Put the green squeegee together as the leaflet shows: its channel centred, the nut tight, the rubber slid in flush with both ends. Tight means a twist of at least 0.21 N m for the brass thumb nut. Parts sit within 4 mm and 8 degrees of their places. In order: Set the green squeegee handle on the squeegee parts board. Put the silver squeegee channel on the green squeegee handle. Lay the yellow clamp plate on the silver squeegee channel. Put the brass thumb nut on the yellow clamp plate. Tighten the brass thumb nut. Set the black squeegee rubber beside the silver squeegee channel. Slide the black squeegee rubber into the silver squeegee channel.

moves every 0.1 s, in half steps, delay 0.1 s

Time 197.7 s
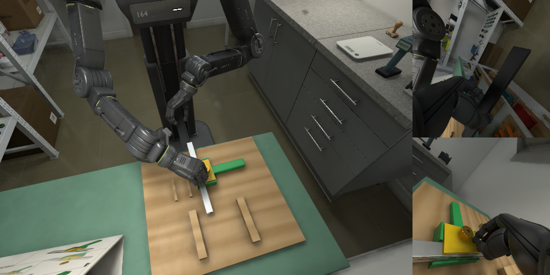C552 R493639323534593488588464469000t513540600i522542604m504540604r492535551l482534546e408600388 L471643386510592463597500526029t513481604i518440605m504440605r489446602l477444592e543612457

Ri499498499m500502501 L503498494
Rt495494502 L505498485
L508498477501500497500
Rm500502502 L510500469
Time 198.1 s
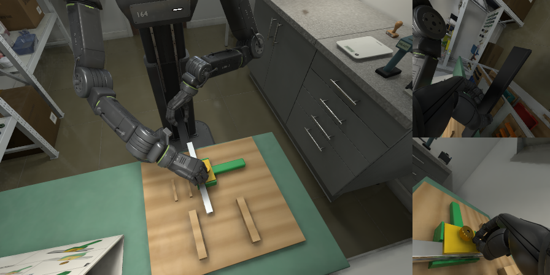C552 R493639323533593488588464469000t513540600i522542604m504540604r492535551l482534546e408600388 L472643385510592463597500526029t513481604i518440605m504440605r489446602l477444592e543611456

L511500463
Rt496494502 L514498455
L515498450
L516498444
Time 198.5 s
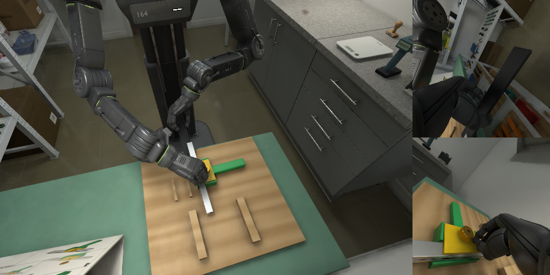C552 R493639323534593488588464469000t513540600i522542604m504540604r492535551l482534546e408600388 L474643378511592463597498526029t512481604i518440605m504440605r489446602l477444592e543610452

L516498444
L516498447
L515498450
L512498461
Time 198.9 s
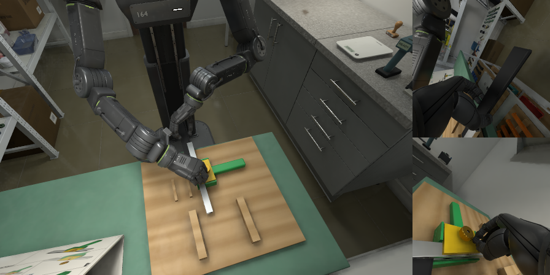C552 R493639323534593488588464469000t513540600i522542604m504539604r492535551l482534546e408600388 L477643368511592464597498526029t512481604i518440605m504440605r489446602l477444592e542609445

L509498472
hold
L501500495
hold
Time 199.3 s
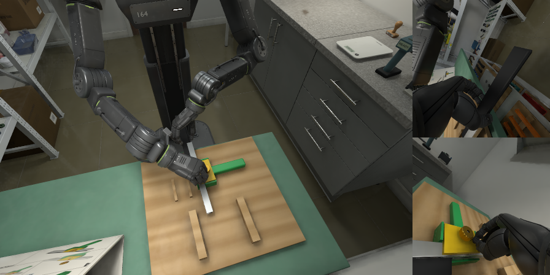C552 R493639323534593488588464469000t513540600i522542604m504539604r492535551l482534546e408600388 L478643363511592464597498526029t512481604i518440605m504440605r489446602l477444592e542607441

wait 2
Lt500498500i500501500m500501500
Lt501500500i500501500m500501500
Lt500501500i500499500m500499500r500499500l500499500
Lt500502500i500498500m500498500r500498500l500498500
Lt500502500i500497500m500497500r500497500l500497500
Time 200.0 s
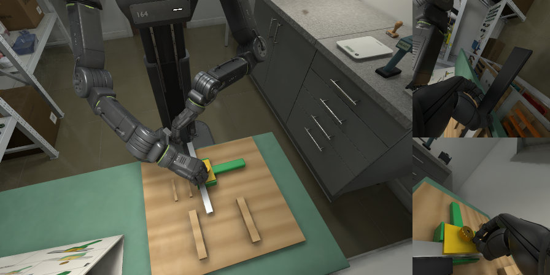C552 R493639323534593488588464469000t513540600i522542604m504539604r492535551l482534546e408600388 L478643363511592463597498526031t513483604i518439605m504439605r489445602l477444592e542607441

Lt500503500i500497500m500497500r500496500l500496500
Lt500504500i500496500m500495500r500490500l500490500
Rt496494502 Lr500490500
Rm499503502 Lr500493500l500493500
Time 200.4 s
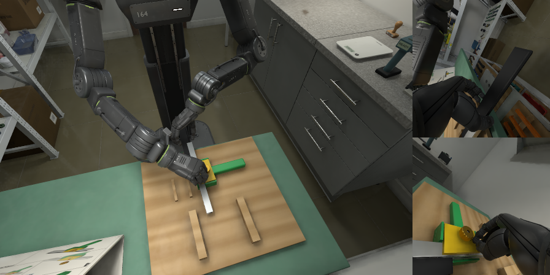C552 R493639323534593488588464469000t513540600i522542604m504539604r492535551l482534546e408600388 L478643363511592463597498526039t513486604i518435605m504435605r489438602l476436592e542607441

Li500499500
L501496502t500501500e495504503
Rm500503502 L500488500
L499478505
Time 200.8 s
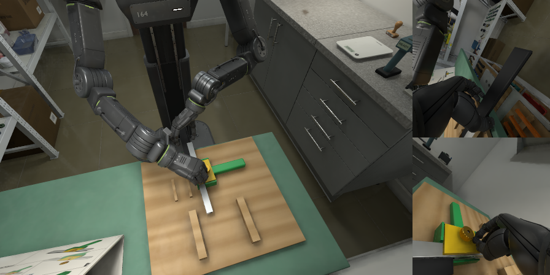C552 R494639323534593488588464469000t513540600i521542604m504539604r492535551l482534546e408600388 L478643363511592463597498525041t513488604i518434605m504433605r489433602l476432592e542608441

L496468516504498502500
L491468540511498503500t500494500i500506500m500506500r500506500l501505500
L483476570517498506500t500488500i500511500m500511500r500511500l501511500
L475488597526498508500t500488500i500512500m500512500r500512500l500512500
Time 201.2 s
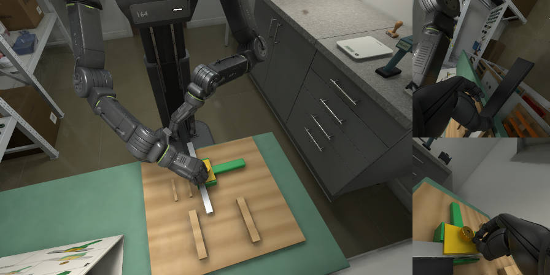C552 R494639323534593488588464469000t513540600i521542604m504539604r492535551l482534546e408600388 L477638367510594466596499526036t513485604i518437605m504436605r489436602l477435592e542608442

L471496614528498509500t500494500i500503500m500505500r500506500l500506500
L467500623533498509500t500496499i500503499m500502499r500505500l500505500e519500537
L466504626534500511500t500501500i500503500m500503500r500502500l500502500e532490528
L469508619534500511500t500497500i500504500m500504500r500503500l500502500e536486523
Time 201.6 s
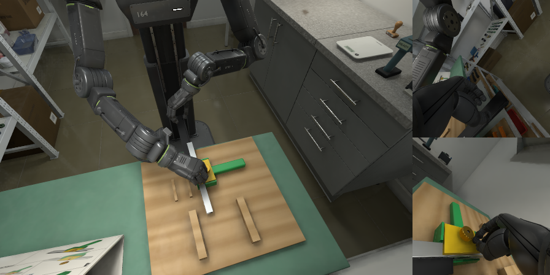C552 R493639323534593488588464469000t513540600i521542604m504539604r492535551l482534546e408600388 L472637387506598482596499528018t513476604i518445605m504445605r489446602l477445592e544609448

L475514605528498509500t500501500i500499500m499500500l500501500e523494528
L480520578523498508500t500495499i500502499m500501499
L487528546t500499500i500501500m500501500
L496530514508500502500t500498500i500501500m500501500
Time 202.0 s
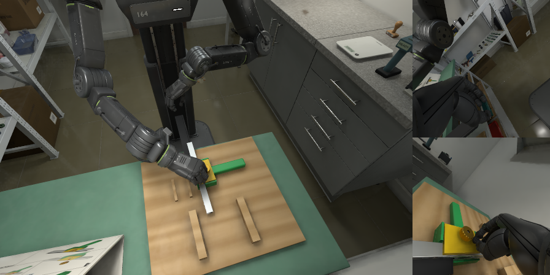C552 R494639323534593488588464469000t513540600i521542604m504539604r492535551l482534546e408600388 L468640404501600497596500528014t513474604i518447605m503447605r489448602l477446592e548608453

L502526492t500498500i500501500m500501500
L507516480t500497500i500502500m500501500
L509506472
L511502466t500501500i500500501
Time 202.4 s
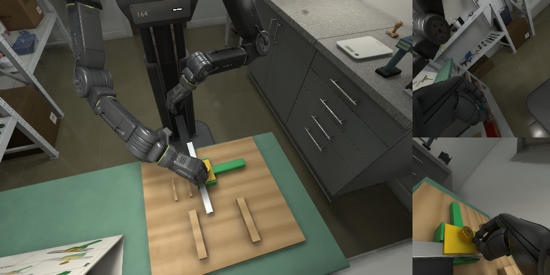C552 R494639323534593488588464469000t513540600i521542604m504539604r492535551l482534546e408600388 L468644403500600500596500528010t513471604i518449605m503448605r489448602l477446592e548608454

L513500458i500499500
L514500448
L516500440
Ri499498499 L519498433
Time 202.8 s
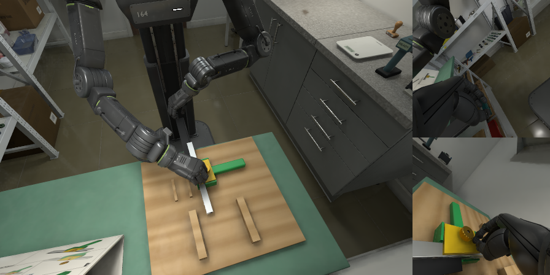C552 R494639323533593488588464469000t513540600i521542604m504539604r492535551l482534546e408600388 L471644395500600500596500528011t513473604i518449605m503449605r489448602l477446592e548607450

L521498432
L521498432
L520500431
L520500431
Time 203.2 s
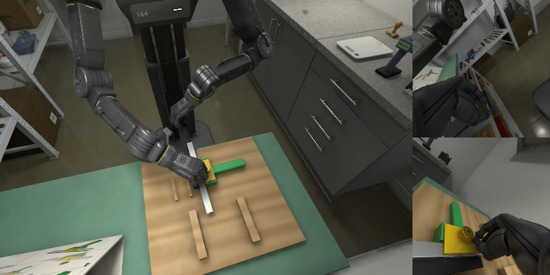C552 R494639323534593488588464469000t513540600i521541604m504539604r492535551l482534546e408600388 L474644383500600500596500528012t513473604i518448605m503449605r489448602l477446592e547605443

L518498432
L520498438
L517498446
L513498458
